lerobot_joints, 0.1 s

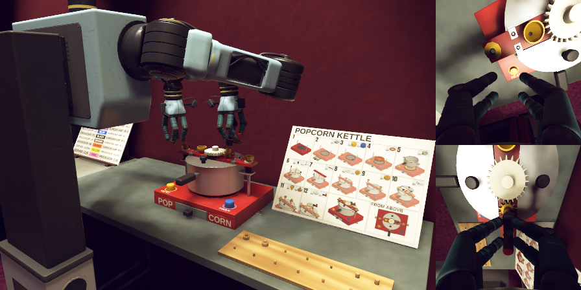R joints 73 35 -77 100 75 -101 63, 466 -135 1068, -2 -10 -99, 100 -1 -2, 10, tips 19 -15 130, 19 11 129, -19 14 130, -19 -15 130. L joints 88 32 -98 111 -95 82 -35, 406 67 1052, 0 0 -100, -41 -91 0, 33, tips 18 25 131, 19 -25 131, -19 -25 131, -19 25 131. Torso joints 840. Base. Camera -400 -687 1301, 79 56 -25, 57 -82 -1
{"right_j1.pos": 73.4, "right_j2.pos": 34.8, "right_j3.pos": -76.9, "right_j4.pos": 99.6, "right_j5.pos": 75.2, "right_j6.pos": -101.2, "right_j7.pos": 63.2, "right_grip.pos": 9, "right_thumb_x.pos": 18.7, "right_thumb_y.pos": -15.2, "right_thumb_z.pos": 129.6, "right_index_x.pos": 18.6, "right_index_y.pos": 11.3, "right_index_z.pos": 128.9, "right_middle_x.pos": -18.6, "right_middle_y.pos": 13.8, "right_middle_z.pos": 130.3, "right_ring_x.pos": -18.6, "right_ring_y.pos": -14.5, "right_ring_z.pos": 130.1, "left_j1.pos": 88.4, "left_j2.pos": 31.9, "left_j3.pos": -98.0, "left_j4.pos": 110.6, "left_j5.pos": -94.6, "left_j6.pos": 82.1, "left_j7.pos": -35.0, "left_grip.pos": 30, "left_thumb_x.pos": 18.3, "left_thumb_y.pos": 24.6, "left_thumb_z.pos": 130.9, "left_index_x.pos": 18.6, "left_index_y.pos": -25.0, "left_index_z.pos": 131.0, "left_middle_x.pos": -18.6, "left_middle_y.pos": -24.9, "left_middle_z.pos": 131.2, "left_ring_x.pos": -18.6, "left_ring_y.pos": 24.7, "left_ring_z.pos": 131.1, "t1.pos": 839.8, "forward.pos": 0.0, "left.pos": 0.0, "turn_left.pos": 0.0}

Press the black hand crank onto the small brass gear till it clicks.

{"right_j1.pos": 72.9, "right_j2.pos": 34.8, "right_j3.pos": -77.2, "right_j4.pos": 99.5, "right_j5.pos": 74.6, "right_j6.pos": -100.5, "right_j7.pos": 63.1, "right_grip.pos": 0, "right_thumb_x.pos": 18.7, "right_thumb_y.pos": -2.8, "right_thumb_z.pos": 124.5, "right_index_x.pos": 18.6, "right_index_y.pos": -5.8, "right_index_z.pos": 120.2, "right_middle_x.pos": -18.6, "right_middle_y.pos": -7.8, "right_middle_z.pos": 119.7, "right_ring_x.pos": -18.6, "right_ring_y.pos": 7.6, "right_ring_z.pos": 119.6, "left_j1.pos": 88.3, "left_j2.pos": 31.9, "left_j3.pos": -98.0, "left_j4.pos": 110.5, "left_j5.pos": -94.6, "left_j6.pos": 82.1, "left_j7.pos": -35.0, "left_grip.pos": 30, "left_thumb_x.pos": 18.3, "left_thumb_y.pos": 24.5, "left_thumb_z.pos": 130.9, "left_index_x.pos": 18.6, "left_index_y.pos": -24.9, "left_index_z.pos": 131.1, "left_middle_x.pos": -18.6, "left_middle_y.pos": -24.6, "left_middle_z.pos": 131.2, "left_ring_x.pos": -18.6, "left_ring_y.pos": 24.8, "left_ring_z.pos": 131.0, "t1.pos": 839.8, "forward.pos": 0.0, "left.pos": 0.0, "turn_left.pos": 0.0}
